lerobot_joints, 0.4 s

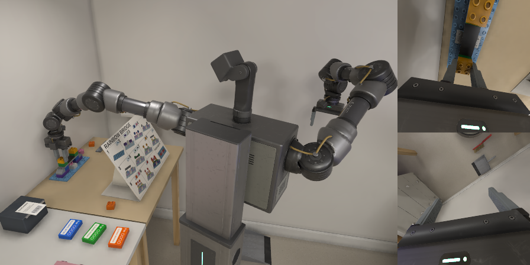R joints 130 18 -122 87 -74 38 153, 563 -207 276, 0 0 -100, 0 100 0, 110. L joints 56 121 -127 52 -35 50 -113, -165 844 86, 0 0 -100, 43 -90 0, 31. Torso joints 670. Base. Camera -767 -365 833, 75 49 -45, 56 -83 1
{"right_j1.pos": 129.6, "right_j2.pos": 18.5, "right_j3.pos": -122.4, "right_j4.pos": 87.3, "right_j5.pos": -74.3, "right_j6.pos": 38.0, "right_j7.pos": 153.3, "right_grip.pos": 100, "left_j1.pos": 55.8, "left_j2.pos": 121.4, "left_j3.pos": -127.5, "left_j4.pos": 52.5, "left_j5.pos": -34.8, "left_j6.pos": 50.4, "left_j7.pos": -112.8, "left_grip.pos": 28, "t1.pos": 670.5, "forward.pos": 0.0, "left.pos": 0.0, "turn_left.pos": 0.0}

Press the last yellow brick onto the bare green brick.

{"right_j1.pos": 129.8, "right_j2.pos": 18.3, "right_j3.pos": -122.3, "right_j4.pos": 87.3, "right_j5.pos": -74.5, "right_j6.pos": 38.2, "right_j7.pos": 153.4, "right_grip.pos": 100, "left_j1.pos": 55.9, "left_j2.pos": 121.2, "left_j3.pos": -127.7, "left_j4.pos": 52.5, "left_j5.pos": -34.7, "left_j6.pos": 50.5, "left_j7.pos": -112.6, "left_grip.pos": 0, "t1.pos": 669.4, "forward.pos": 0.0, "left.pos": 0.0, "turn_left.pos": 0.0}
